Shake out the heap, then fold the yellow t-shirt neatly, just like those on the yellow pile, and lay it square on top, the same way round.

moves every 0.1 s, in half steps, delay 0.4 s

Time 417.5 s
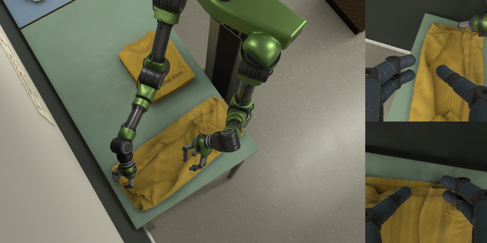C573 R423970316466587463427500568041t500471645i512528647m488530647e463915428 L503914328452574453430500572027t500522644i512478646m488478646e563936396

R506438568497502503500 L418554441509506497500
R507438570497502503500 L418558445509506495500
R507438570497502503500 L415560450507508495500
R507438570497502503500 L415560455506508493500
R508438572497502503500 L413562462506508493500
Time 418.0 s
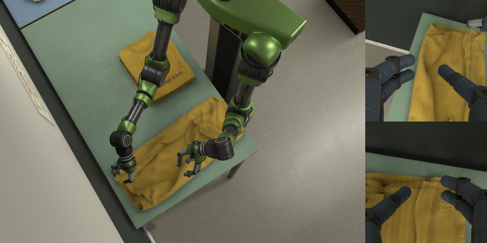C573 R424960322465586462427500568040t500471645i512528647m488528647e465920434 L496920321452577457432498573032t500525646i512477647m488477647e560935391

R507438570497500503500 L415562466505508492500
R506446562497500503500 L415562472505508492500
R505464541 L415562478505508492500
L415562483505508490500
L417564488503508490500
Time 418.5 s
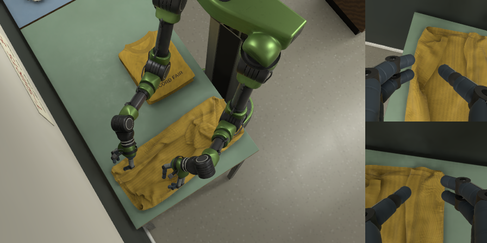C573 R425948336463584461428500569040t500471645i512528647m488528647e468927445 L479932311453581464436497576032t500525646i512477647m488477647e552932382

L417564495502508489500
L420564502502510489500
L434554505503508490500
L457534505
hold
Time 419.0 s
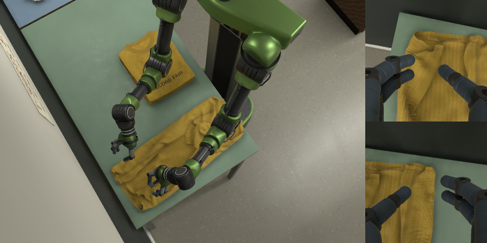C573 R426941343462583460428500569040t500471645i512528647m488528647e470929449 L461946306457585470440498580032t500525646i512477647m488477647e543927375

hold
hold
hold
hold
hold
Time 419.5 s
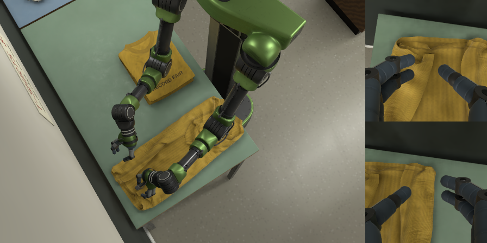C573 R426941343462583460428500569040t500471645i512528647m488528647e470929449 L449956306461588474444500583032t500525646i512477647m488477647e536924371

hold
hold
L503498501
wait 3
L493516498502500495500
L488532496507498489500
L483546494510496486500
L480550492511496483500
L480552492511496483500
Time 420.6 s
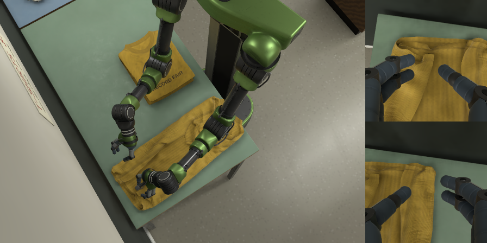C573 R426941343462583460428500569040t500471645i512528647m488528647e470929449 L449956306461588474444500583032t500525646i512477647m488477647e536924371

L481550494511496483500
L486542497510498486500
L491534499508498488500
L496528500507500491500
R501498502 L496526500505500492500
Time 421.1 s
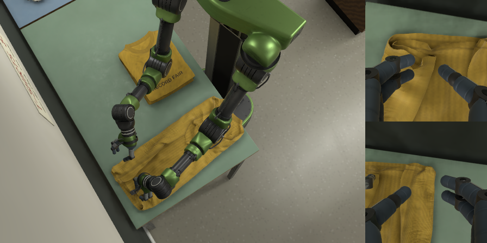C573 R426941343462583460428500569040t500471645i512528647m488528647e470929449 L446966304471593479442500581032t500525646i512477647m488477647e531919367

L496526500505500492500
L496522500505500492500
L499516503
hold
hold
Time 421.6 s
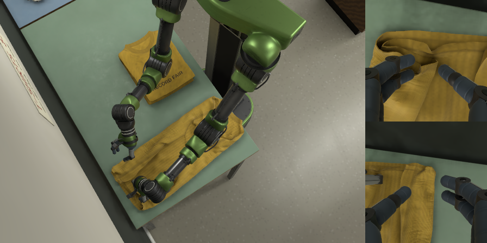C573 R426941343462583460428500569040t500471645i512528647m488528647e470929449 L444973304479597484441500581032t500525646i512477647m488477647e525913362

hold
hold
L501500502t500496500i500504500m500504500
Lt500495500i500505500m500505500
Lt500495500i500505500
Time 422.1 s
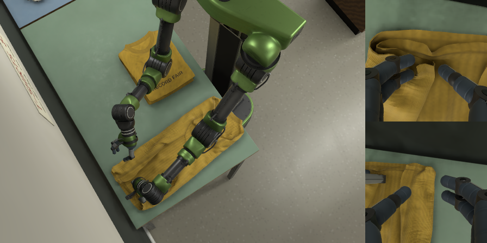C573 R426941343462583460428500569040t500471645i512528647m488528647e470929449 L444976304482597486441500581032t500525646i512477647m488476646e523910360

Lt500495500i500505500m500505500
Lt500495500i500505500m500505500
Lt500495500i500505500
Lt500495500i500505500m500504500
Lt500495500i500505500m500504500
Lt500495500i500505500m500504500
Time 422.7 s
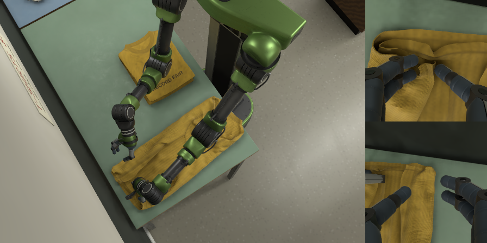C573 R426941343462583460428500569040t500471645i512528647m488528647e470929449 L444976303482597486441501581022t500520646i512482647m488480646e523910360

Lt500495500i500505500m500504500
Lt500495500i500505500m500504500
Lt500494500i500505500m500505500
Lt500494500i500506500
Lt500494499i500506499m500505500
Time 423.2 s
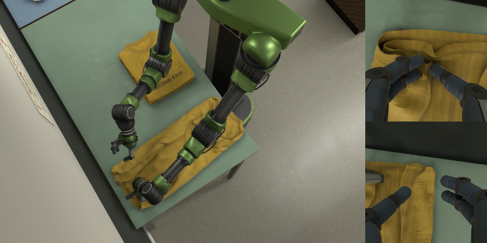C573 R426941343462583460428500569040t500471645i512528647m488528647e470929449 L444976303482597486441501581009t500513646i512489647m488485646e523910360

Lt500497499i500507499m500506500
Lt500493497i500506498m500504499
Lt500484492i500513494m500510495
Lt500475486i500519490m500516492
Lt500474484i500521488m500518491
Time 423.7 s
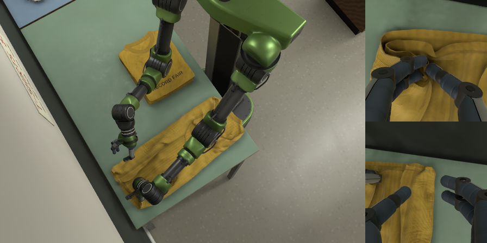C573 R426941343462583460428500569040t500471645i512528647m488528647e470929449 L444975303482597486441501581000t500508647i512493648m488488647e523910360

Lt500475485m500516493
hold
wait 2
L498490501498500505500
L496480500493500509500
L496474500490500514500
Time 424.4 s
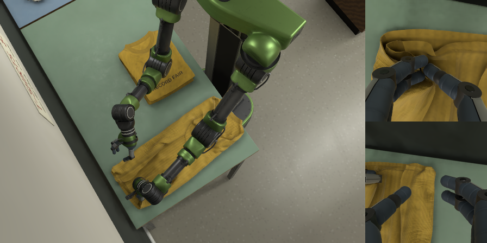C573 R426941343462583460428500569040t500471645i512528647m488528647e470929449 L444976304482597487441500581000t500505645i512494648m488492645e523910360

L496470500489500515500
L496468500489500515500
L493472498489500515500
L487482494489498517500
L480494492487498518500i500521489
L474500488487498518500
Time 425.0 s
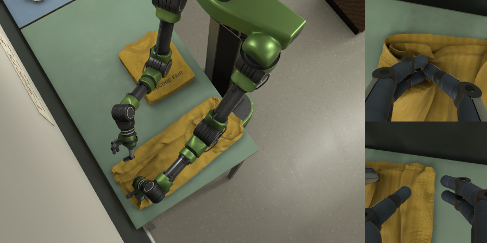C573 R426941343462583460428500569040t500471645i512528647m488528647e470929449 L443972303476595482441500581000t500505645i512494648m488492645e525914363

L474504488487496516500
L481504490492498512500
hold
L497498499497500503500
L501498502
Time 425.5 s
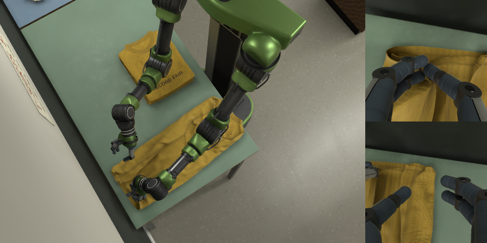C573 R426941343462583460428500569040t500471645i512528647m488528647e470929449 L439969301466590475441500580000t500505645i512494648m488492645e528917365

hold
hold
hold
hold
L501504497
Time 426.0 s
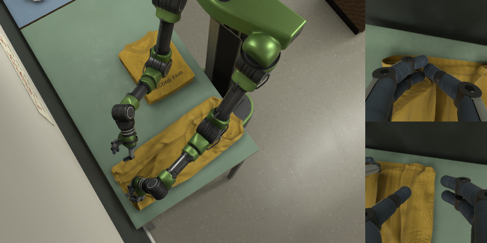C573 R426941343462583460428500569040t500471645i512528647m488528647e470929449 L437970300461588471440500580000t500505645i512494648m488492645e528917366

L502508495
L503512490
L503514490
L504514492
L502512495502500499500
L503512497
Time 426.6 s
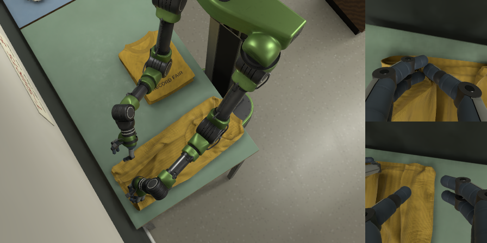C573 R426941343462583460428500569040t500471645i512528647m488528647e470929449 L437971299461587471440500580000t500505645i512494648m488492645e528917366

L503510497501500497500
hold
hold
hold
hold
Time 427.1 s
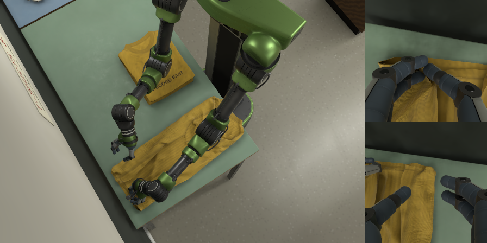C573 R426941343462583460428500569040t500471645i512528647m488528647e470929449 L437974298462588471440500580000t500505645i512494648m488492645e527915364

Lt500477487m500515493
Lt500486492i500513493m500509496
Lt500503498i500497498m500496500
Lt500516500i500486499m500488501
Lt500518501i500485500m500486502
Lt500517501i500486500m500488501
Lt500507501i500494500
Lt500501500
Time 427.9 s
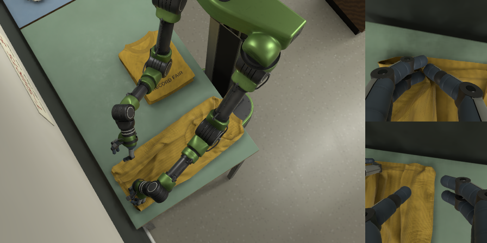C573 R426941343462583460428500569040t500471645i512528647m488528647e470929449 L438975297463588471440500580000t500506644i512492647m488491645e527915363

Lm500498501
hold
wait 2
L501488502t500504500i500495500m500494500
L501476502t500508500i500491500m500489500
L501468502t500508500i500492500m500489500
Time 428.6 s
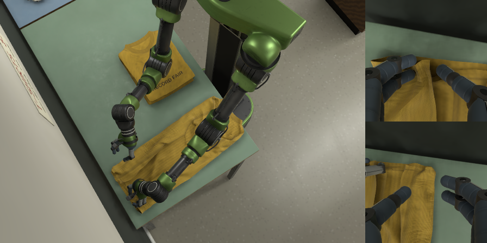C573 R426941343462583460428500569040t500471645i512528647m488528647e470929449 L438975297463588471440500580028t500523645i512479646m488478647e527915363

L501464502m500496500
L501462504
L503460503m500502500
L517454500499500503500
L531446497497500503500
L543438495498500505500
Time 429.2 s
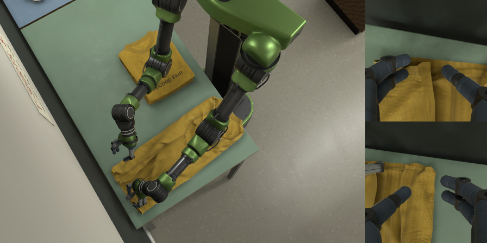C573 R426941343462583460428500569040t500471645i512528647m488528647e470929449 L438971297463588471440500580044t500530645i512471647m488468647e527915364

L545436496496502506500
L547436495496502506500
L549436494496502506500
L549436494496500506500
L549436494496500506500
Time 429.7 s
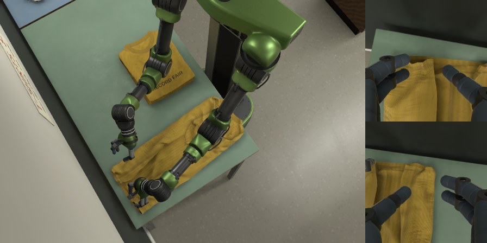C573 R426941343462583460428500569040t500471645i512528647m488528647e470929449 L441961297461587470440500580045t500531645i512470647m488470647e530918365

L548436497496502506500
L545440496496502506500
L533456496
L519476499
hold
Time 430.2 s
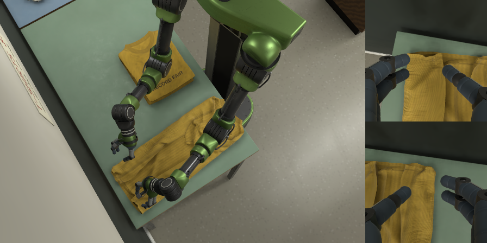C573 R426941343462583460428500569040t500471645i512528647m488528647e470929449 L451949295457585468440500580045t500531645i512470647m488470647e536921366

hold
hold
R492520495500504500500t500498500i500502500m500502500 L494518496501500497500
R484542487502506499500 L488540490504500494500
R477560479501508497500 L482558485505498492500
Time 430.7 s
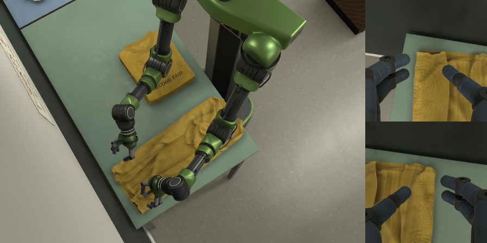C573 R426941343462583460428500569040t500471645i512528647m488528647e470929449 L457941294455583467441500581045t500531645i512470647m488470647e539922366

R476566475501508497500 L480566482505498492500
R476568475501508497500 L480568482505498492500
R476568477503508497500 L480568482505498492500
R475568479503508497500 L481566484505500492500
R475566477501508497500 L481566484507500491500
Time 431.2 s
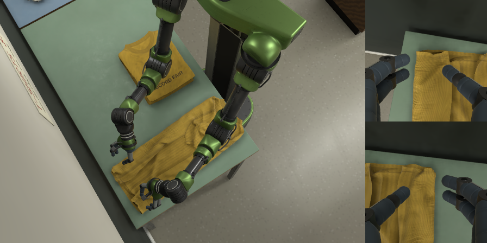C573 R423947341461584462430500571044t500469645i512529647m488530647e469928449 L455947292457585469441500581045t500531645i512470647m488470647e537921365

R475566477501510497500 L480566482505498492500
R476566477502508499500 L481564484505498492500
R483552483502506499500 L485552489
R490538491 L492538495
R495528498 L497528499501500497500
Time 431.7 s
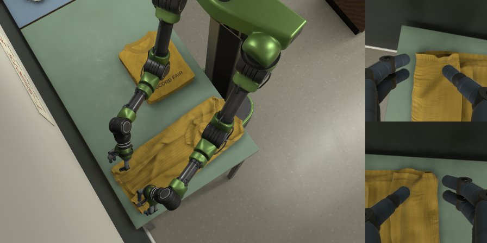C573 R418962335461585465434500575044t500469645i512530647m488530647e467927445 L451962288463589473440500580045t500531645i512470647m488470647e533916361

R498522501 L498520501
R498522501 L498520501
R498522501 L498520501
R496522501 L497520499
R496520501 L497520499
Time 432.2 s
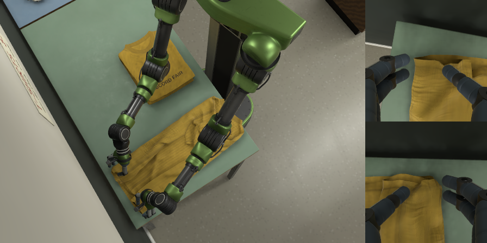C573 R415971332460586468437500577044t500469645i512530647m488530647e465924442 L448971286466591474440500580045t500531645i512470647m488470647e529911356

R498512501
hold
hold
hold
Rt500504500i500495500m500496501 Lt500496500i500504500m500505500
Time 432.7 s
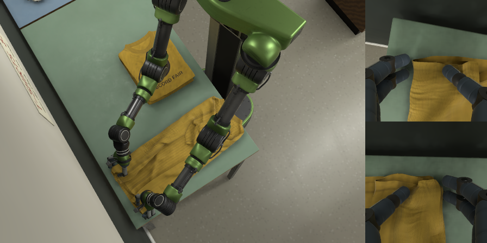C573 R414975332460586468437500578044t500469645i512530647m488530646e465924441 L448976285467591475440500580044t500531645i512470647m488470647e528909355

R501506502t500505500 L501504504t500495500i500505500
Rt500505500i500495500 Lt500495500i500505500
Rt500505500i500495500m500495500 Lt500495500i500505500m500505500
Rt500505500i500495500m500495500 Lt500495500i500505500m500505500
Rt500505500i500495500m500495500 Lt500495500i500505500
Rt500505500i500495500m500495500 Lt500495500i500505500m500506500
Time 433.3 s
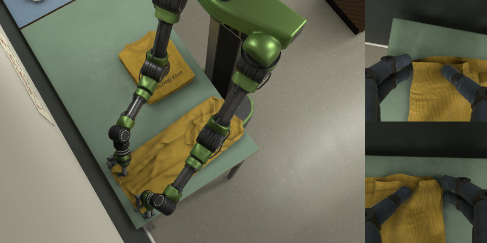C573 R414975332460586468437499578039t500471645i512527647m488530647e465924441 L448976285467591474440501580040t500528645i512473647m488471647e527909354

Rt500505500i500495500m500495500 Lt500495500i500505500
Rt500505500i500495500 Lt500495500i500505500m500506500
Rt500505500i500495500m500499500 Lt500495500i500505500m500506500
Rt500505500i500495500 Lt500495500i500505500
Rt500505500i500495500 Lt500495500i500505500m500506500
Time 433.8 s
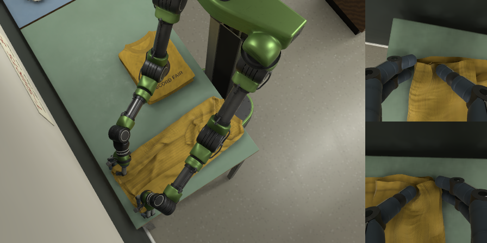C573 R414975332460586468437499578028t500479645i512520647m488528647e465924441 L448976285467591474440501580029t500522645i512479647m488473647e527909354

Rt500505500i500494500m500500501 Lt500495500i500505500m500506500
Rt500505500i500494500 Lt500495500i500505500m500506500
Rt500505500i500494500 Lt500495500i500505500m500506500
Rt500505500i500494499 Lt500495500i500505500m500507500
Rt500505500i500493499 Lt500494500i500506500
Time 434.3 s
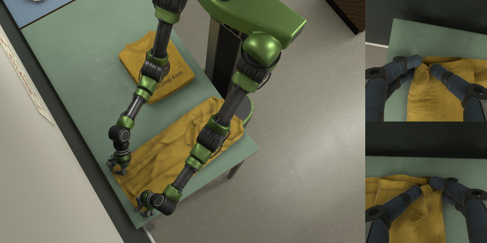C573 R414976332460586468437499578018t500486645i512513647m488529646e465924441 L448976285467591474440501580016t500514646i512486647m488476647e527909354

Rt500506500i500494500 Lt500494500i500506500m500507500
Rt500506499i500494499 Lt500494499i500507499m500507499
Rt500506497m500496499 Lt500494499i500508499m500508499
Rt500514493i500487494m500488498 Lt500497499i500504498m500508499
Rt500522487i500481490m500482495 Li500504498
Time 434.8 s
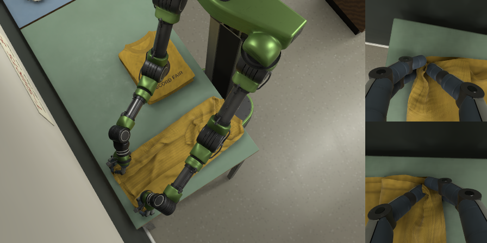C573 R414975332460586468437499578009t500492646i512506647m488529647e465924441 L448976285467591474440501580005t500508646i512492647m488481647e527909354

Rt500523486i500478488m500481495 Lm500507499
Rt500521487 Lm500507499
Lm500507499
Lm500507499
Lm500508499
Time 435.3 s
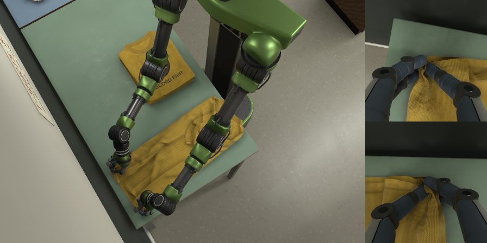C573 R414976332460586468437499577000t500497645i512506648m488521645e465924441 L448976285467591474440501580001t500507647i512492649m488486648e527909354

hold
Lm500508499
Lm500509498
Lt500497498
Lm500509498
Lm500509498
Lm500509498
Li500505498m500505498
Lt500487494i500511495m500511495
Lt500479489i500518492m500517492
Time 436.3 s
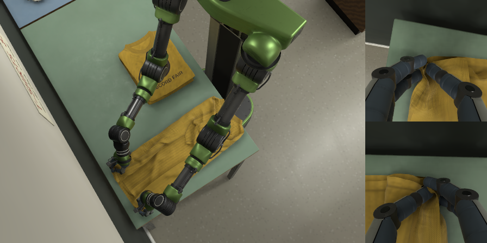C573 R414976332460586468437500577000t500501642i512505648m488515643e465924441 L448975285467591474440501580000t500508647i512493648m488491648e527909354

Lt500474485i500522489m500522489
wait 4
R504488505498500501500 L503492507498500505500
R507474506497500503500 L508480510495500508500
R509462507495500504500t500514492i500480490m500495499 L511466511492500512500
R511456507496500506500t500509496i500485493m500500501 L512456510490500512500t500481490i500517492m500516493
R512454508496500506500t500505498i500488495m500503501 L512454510490500512500t500487494i500512494m500511495
R510456509t500506498m500502501 L512456510492500512500t500488494
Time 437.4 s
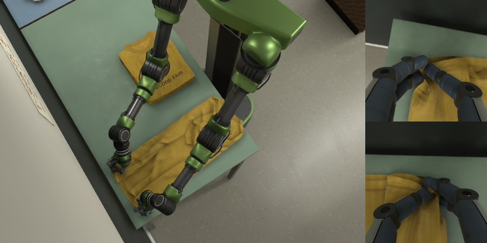C573 R415976332460586467437500577000t500501642i512505648m488515643e465924441 L448976285466590474440500580000t500506646i512494648m488493647e528909355

R509456507495500504500i500487494 L510458509492500512500
R508458505495500504500 L510460509492500512500
R507470506i500486494m500499500 L507470506493500509500
hold
Rt500506497 Li500511495
